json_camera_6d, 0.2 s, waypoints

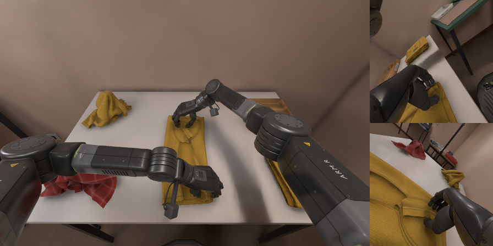R -7 10 728, -15 69 71, -99 -8 -13, 33, tips 15 22 124, 21 71 125, 4 69 125, -12 68 122, -28 72 109. L 70 236 520, 11 68 72, -99 11 5, 33, tips 15 -23 124, 21 -71 125, 4 -71 125, -13 -67 122, -28 -72 110. Base. Head 0 42. Camera 1347, 0 -69 -72
{"right": {"position": [-0.007, 0.010, 0.728], "rotation": [0.028, 0.718, -0.695, -0.988, -0.084, -0.126], "gripper": 0.033, "thumb": [0.015, 0.022, 0.124], "index": [0.021, 0.071, 0.125], "middle": [0.004, 0.069, 0.125], "ring": [-0.012, 0.068, 0.122], "little": [-0.028, 0.072, 0.109]}, "left": {"position": [0.070, 0.236, 0.520], "rotation": [0.048, 0.723, -0.690, -0.993, 0.109, 0.045], "gripper": 0.033, "thumb": [0.015, -0.023, 0.124], "index": [0.021, -0.071, 0.125], "middle": [0.004, -0.071, 0.125], "ring": [-0.013, -0.067, 0.122], "little": [-0.028, -0.072, 0.110]}, "base": [0.000, 0.000, 0.000], "head": [0.000, 0.732]}

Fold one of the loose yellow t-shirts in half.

{"right": {"position": [-0.008, 0.010, 0.727], "rotation": [0.028, 0.718, -0.696, -0.984, -0.102, -0.145], "gripper": 0.032, "thumb": [0.015, 0.023, 0.124], "index": [0.021, 0.071, 0.125], "middle": [0.004, 0.071, 0.125], "ring": [-0.013, 0.071, 0.122], "little": [-0.027, 0.073, 0.109]}, "left": {"position": [0.069, 0.235, 0.520], "rotation": [0.049, 0.723, -0.689, -0.998, 0.065, -0.003], "gripper": 0.033, "thumb": [0.015, -0.022, 0.124], "index": [0.021, -0.071, 0.125], "middle": [0.004, -0.070, 0.126], "ring": [-0.012, -0.071, 0.121], "little": [-0.027, -0.073, 0.110]}, "base": [0.000, 0.000, 0.000], "head": [-0.003, 0.731]}
